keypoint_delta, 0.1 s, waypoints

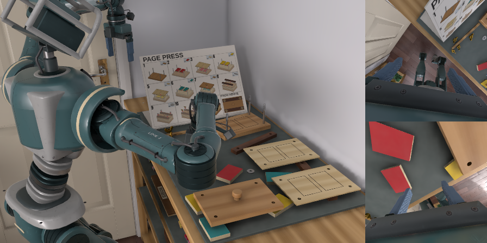R 15 633 1019, -16 99 2, -10 0 -99, 72. L -251 398 1443, 0 100 0, 73 0 -69, 110. Base. Camera 708, -2 43 90, 100 4 0

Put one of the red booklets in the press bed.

R502491531529502497531503497 L500500500 B500500500
